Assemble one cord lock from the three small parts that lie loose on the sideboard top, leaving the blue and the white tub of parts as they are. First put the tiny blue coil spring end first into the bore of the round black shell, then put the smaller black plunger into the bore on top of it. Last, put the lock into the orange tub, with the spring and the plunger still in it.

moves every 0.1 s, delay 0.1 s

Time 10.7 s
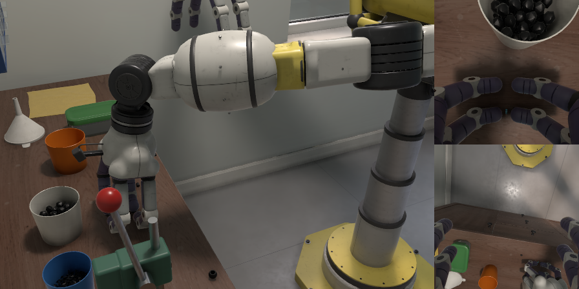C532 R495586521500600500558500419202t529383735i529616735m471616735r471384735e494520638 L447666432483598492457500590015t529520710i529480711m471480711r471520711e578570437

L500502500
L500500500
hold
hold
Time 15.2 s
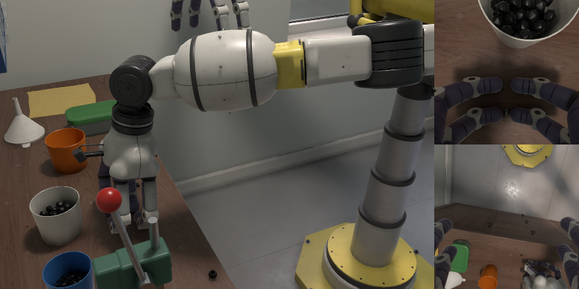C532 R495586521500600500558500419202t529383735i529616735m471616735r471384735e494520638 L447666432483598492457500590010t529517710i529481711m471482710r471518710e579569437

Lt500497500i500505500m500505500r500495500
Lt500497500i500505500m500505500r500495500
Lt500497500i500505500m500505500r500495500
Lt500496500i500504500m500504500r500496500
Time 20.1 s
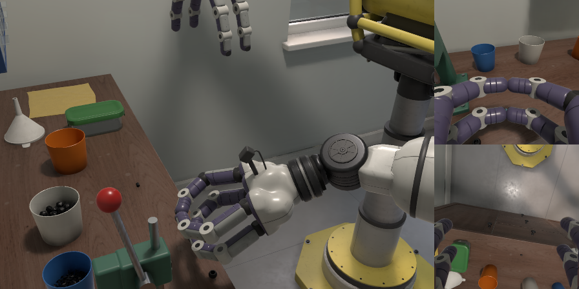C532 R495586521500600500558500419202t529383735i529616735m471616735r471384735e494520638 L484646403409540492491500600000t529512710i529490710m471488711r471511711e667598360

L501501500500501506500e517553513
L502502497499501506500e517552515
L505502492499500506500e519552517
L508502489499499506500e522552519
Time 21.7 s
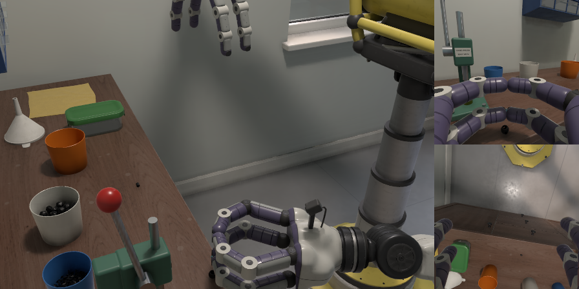C532 R495586521500600500558500419202t529383735i529616735m471616735r471384735e493520638 L498647392400498502502500600000t529512710i529490710m471488711r471511711e700659388

hold
hold
hold
L500503499
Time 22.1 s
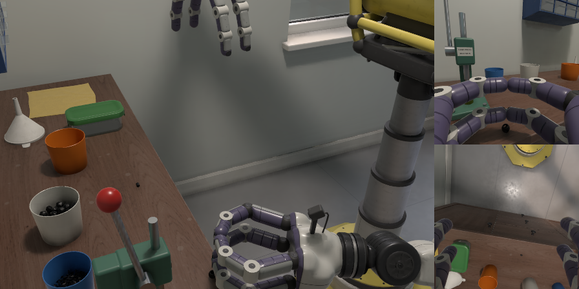C532 R495586521500600500558500419202t529383735i529616735m471616735r471384735e494520638 L498648392400495501501500600000t529512710i529490710m471488711r471511711e700662390

L500506499
L500510499
L500511500
L500510500e500509509
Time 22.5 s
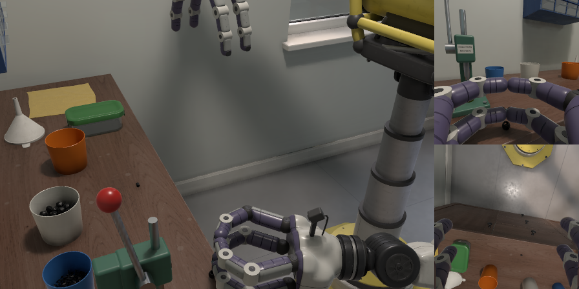C532 R495586521500600500558500419202t529383735i529616735m471616735r471384735e494520638 L498650391400495501501500600000t529512710i529490710m471488711r471511711e700663391

L500508500e500508509
L500506500e500505506
L500504499500499500500e500503504
Lt500498499i500503499e500502502
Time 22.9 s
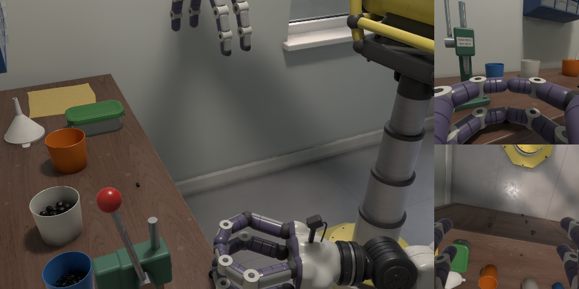C532 R495585521500600500558500419202t529383735i529616735m471616735r471384735e494520638 L498653391400495501501500600000t529512710i529490710m471488711r471511711e700665394

hold
hold
hold
Li500502499
Lt500501500i500499500m500501499r500499499
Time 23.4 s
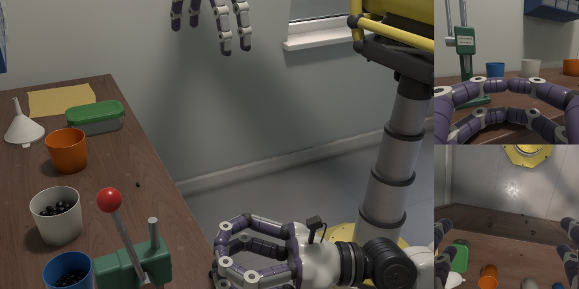C532 R495586521500600500558500419202t529383735i529616735m471616735r471384735e493520638 L498654391400495500500500600000t529512710i529490710m471488711r471511711e700665394

Lt500506500i500493500m500496499r500505499
Lt500509501i500490501m500491500r500509500
Li500491500r500509500
Lt500503500i500495500
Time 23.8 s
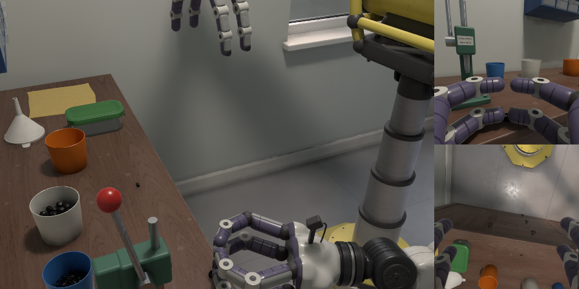C532 R495586521500600500558500419202t529383735i529616735m471616735r471384735e494520638 L498654391400495500500500600011t529519711i529482711m471483710r471517710e700665394

hold
hold
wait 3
L501494500500500499500
L502487500e501498497
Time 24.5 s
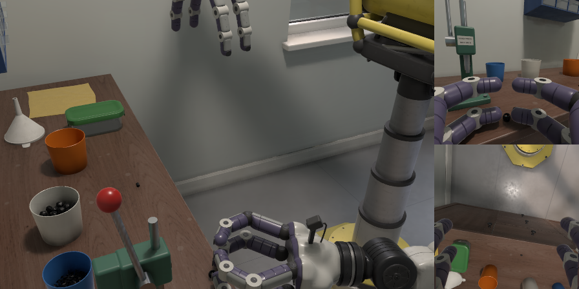C532 R495586521500600500558500419202t529383735i529616735m471616735r471384735e494520638 L498654391400496500500500600016t529521710i529479710m471480711r471521710e700665394

L503481500500500498500e501498497
L502482501500500497500e500498498
L501487500e499498499
Le500499499
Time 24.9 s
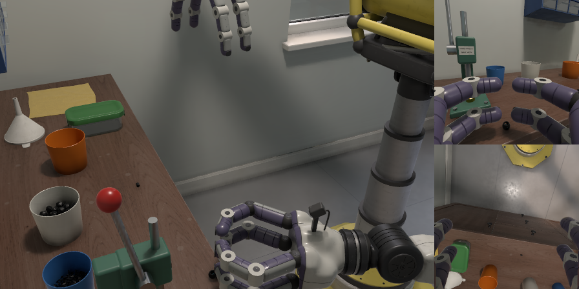C532 R495585521500600500558500419202t529383735i529616735m471616735r471384735e494520638 L499647391400498500500500600016t529521710i529479710m471480711r471521710e700665393

hold
hold
hold
hold
hold
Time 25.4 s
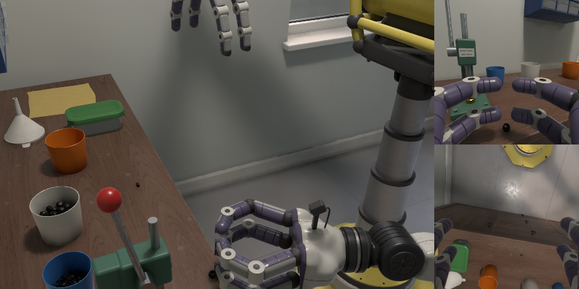C532 R495586521500600500558500419202t529383735i529616735m471616735r471384735e494520637 L499647391400498500500500600016t529521710i529479710m471480711r471521710e700664393

hold
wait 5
R497504497500498500500t500505500i500496500m500496500r500504500 L508496500500501499500t500504500i500496500m500496500r500504500e508499500
R494509494500495500500t500512500i500488500m500488500r500512500 L518491499t500517503i500484500m500484500r500516500e516497498
R492513492500493500500t500511500 L527488496499502499500t500516502i500484502m500484501r500516502e527488489
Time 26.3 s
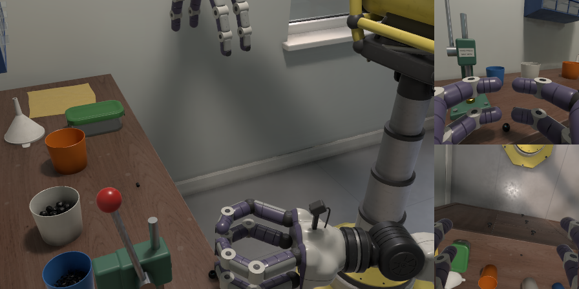C532 R495586521500600500559500419202t529385735i529615735m471615735r471385735e493521637 L500646391400499500500500600017t529522710i529479710m471479711r471522710e701664393

R492514492500492500500t500509500i500489500m500489500r500511500 L532489494499503499500i500488502e533475478
R490515491500492500500t500506500i500489500m500489500r500511500 L536487491500504499500m500495501e539458466
R489516490500492501500t500505500i500489500m500489500r500511500 L540486490500505498500m500498501e543445460
R489517489500492501500t500506500i500489500m500489500r500511500 L540487489500506498500
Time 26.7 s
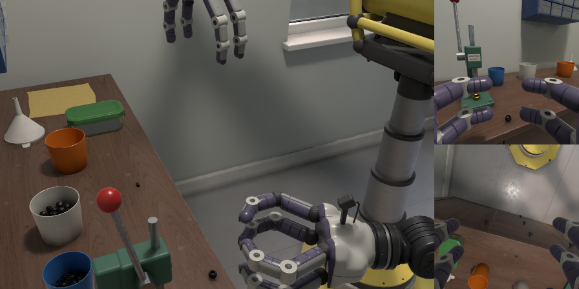C532 R491592517501600500568499426175t529399735i529599735m471599735r471401735e492524634 L513641389400500503503500600049t529538712i529463712m471463712r471537712e714657388

R490516489500492501500t500507500i500489500m500489500r500511500 L537490490500506498500
R489516490500491501500t500508500i500489500m500489500r500511500 L534491490499506499500
R488516490499491501500t500508500i500489500m500489500r500511500 L533491491499506498500
R488517489499491501500t500508500i500489500m500489500r500511500 L533490490500506498500
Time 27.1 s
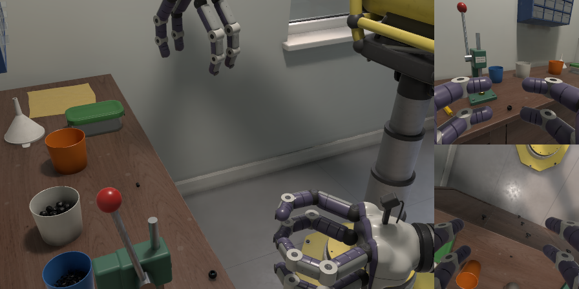C532 R486598513501600501576500435152t529408735i529585735m471585735r471415735e490529629 L528637386400503509509500600050t529538712i529463712m471462712r471537712e730634374

R488518488499490501500t500509500i500489500m500489500r500511500 L533490491500506498500
R486521485500489501500t500509500i500489500m500489500r500511500e498510487 L535491489499506498500
R485523484500488501500t500509500i500489500m500489500r500511500e498511485 L533492491499506498500
R483524484500488501500t500509500i500488500m500488500r500512500e498512485 L531492492499505498500
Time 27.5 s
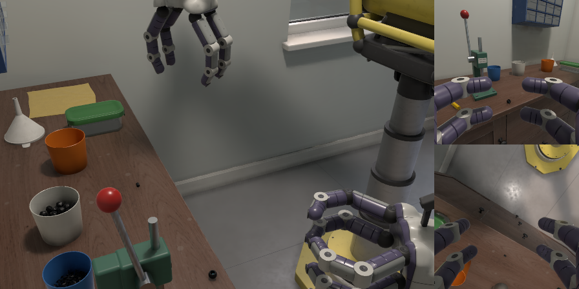C532 R481606508501600500585499447127t529419735i529572735m471572735r471428735e489534624 L541633382401505515515500599050t529538712i529462712m471462712r471537712e739604364

R483524484499488501500t500510500i500488500m500488500r500512500e498513486 L524494495499505498500
R483525484499488501500t500510500i500488500m500488500r500512500 L519495495500504498500
R483524483499487502500t500511499i500488499m500488499r500512499 L511497497
R483524483499487502500t500511500i500488492m500488492r500512492
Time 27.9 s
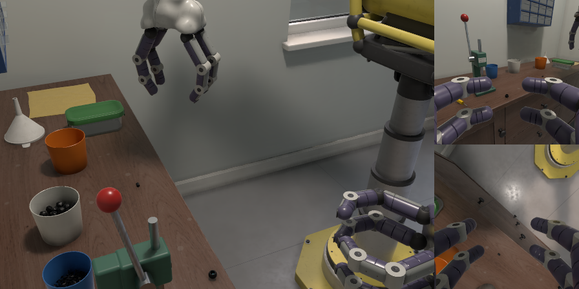C532 R475616501502600501593499464100t529431735i529557735m471557735r471443735e488539617 L552630380402507520520500598050t529538712i529462712m471462712r471537712e746587363

R483524483499487502500t500512500i500488485m500488485r500512485
R483524483499488502500t500512500i500487478m500487478r500513478
R483524483499488502500t500512493i500489484m500489484r500511484e501511485
R483524482499487502500t500512485i500490492m500490492r500510492
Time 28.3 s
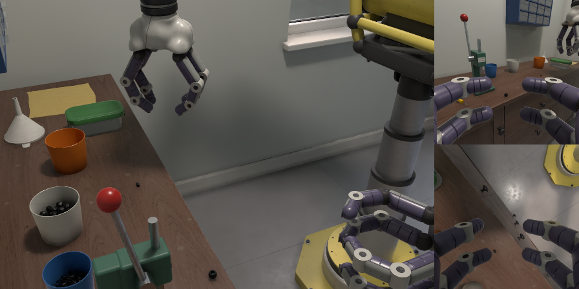C532 R468625494501600501598499482067t529447735i529539719m471539719r471461719e488546609 L553630379403507521522500598050t529538712i529462712m471462712r471537712e747586363

R483524482499487502500t500511481i500491498m500491498r500509498
R483524482499487502500t500512483i500489499m500489499r500511499
R483524483499488502500t500510491i500494500m500494500r500506500
R483523482499488502500t500508496i500495500m500495500r500505500 L501500500
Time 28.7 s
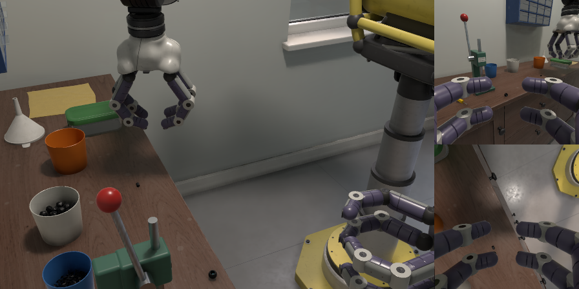C532 R461635487502600501600498501038t529464715i529527711m471527711r471473711e489552600 L553630379403507521522500598050t529538712i529462712m471462712r471537712e747586363

R483523482499488502500t500507499
R484522483499489502500t500506500e506509481
R486521484499490502500t500505500e506510483
R487519486499490503500t500500499e505509486
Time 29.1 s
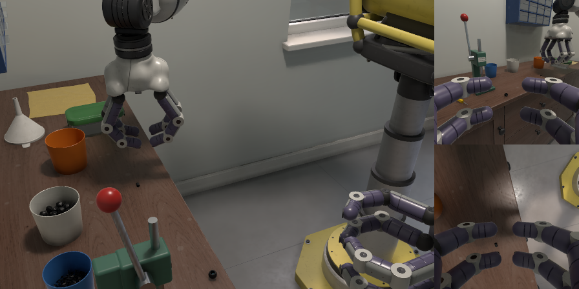C532 R454645480502600501598498518023t529474711i529522711m471522711r471478711e492559590 L553630379403507521522500598050t529538712i529462712m471462712r471537712e747586364

R488518487499491503500t500502498i500496498m500496498r500504498
R490518489499493502500t500501500i500499500m500499500r500501500
R491516490499494502500t500503500i500497499m500497499r500503499
R492515492499495502500t500502501i500502501m500502501r500498501
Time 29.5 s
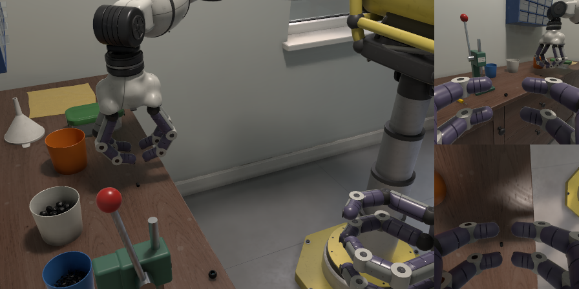C532 R450653475502600501595498531018t529476710i529520710m471520710r471480710e495564582 L553630379403507522522500598050t529538712i529462712m471462712r471537712e747586364

R495514494499497502500
R497512496499498502500
R498511498
R499510499
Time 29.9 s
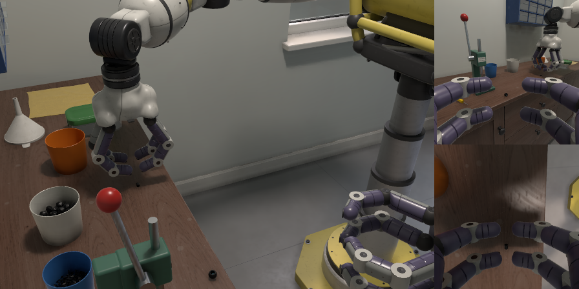C532 R447658472501600500593499537018t529478710i529521710m471521710r471479710e496568578 L553630379403507522522500598050t529538712i529462712m471462712r471537712e747586364

hold
R500503500
R500500500500500500500
hold
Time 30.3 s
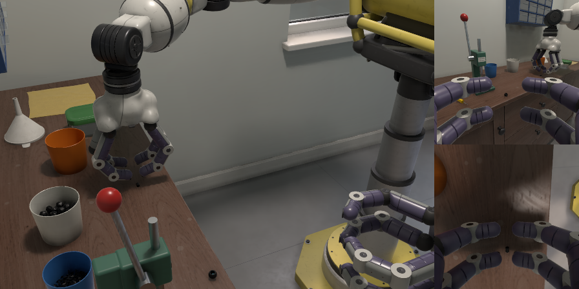C532 R447661472500600500593500537018t529478710i529522710m471522710r471478710e496569579 L553630379403507522522500598050t529538712i529462712m471462712r471537712e747586364

hold
R500503500
R501507501
R501510501
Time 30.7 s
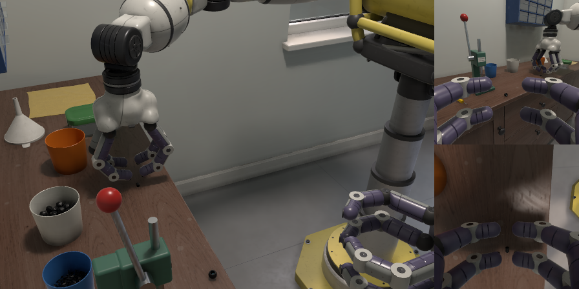C532 R447661472500600500593500537018t529478710i529522710m471522710r471478710e496569578 L553630379403507522522500598050t529538712i529462712m471462712r471537712e747586364

R500511500
R500509500
R500509500e500501500
R500507500
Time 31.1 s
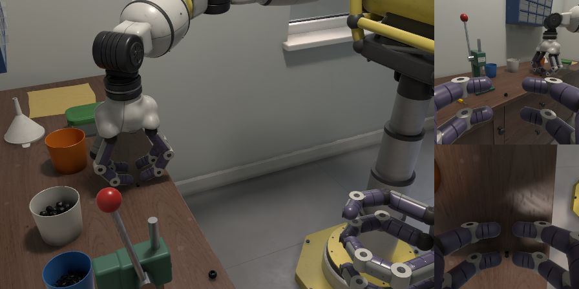C532 R447666472500600500593500537018t529478710i529522710m471522710r471478710e496572578 L553630379403507522522500598050t529538712i529462712m471462712r471537712e747586364

R500504500
R500502500
hold
hold
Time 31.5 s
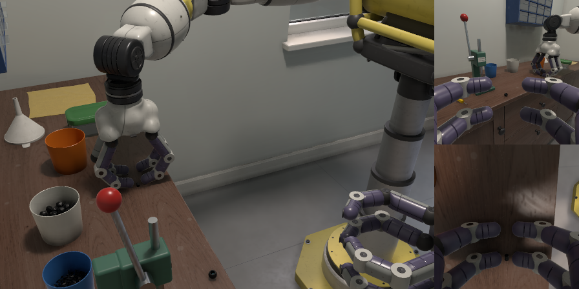C532 R447668472500600500593500537018t529478710i529522710m471522710r471478710e496572578 L553630379403507522522500598050t529538712i529462712m471462712r471537712e747586364

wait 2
R500499499t500505500i500495500m500495500r500505500
hold
Rt500505500i500495500m500495500r500505500
Rt500504500i500495500m500495500r500505500
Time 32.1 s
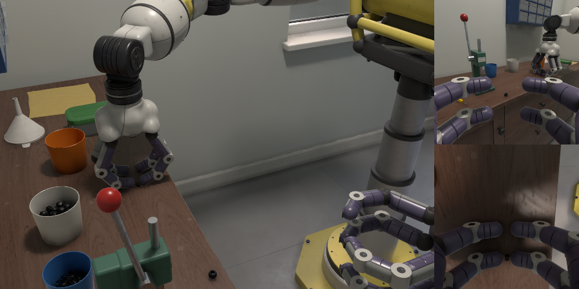C532 R447668472500600500593500537011t529482710i529518711m471518711r471482711e496572578 L553630379403507522522500598050t529538712i529462712m471462712r471537712e747586364

Ri500495500m500495500r500505500
Rt500503500i500495500m500495500r500505500
Rt500504500i500495500m500495500r500505500
Rt500504500m500500499r500500499
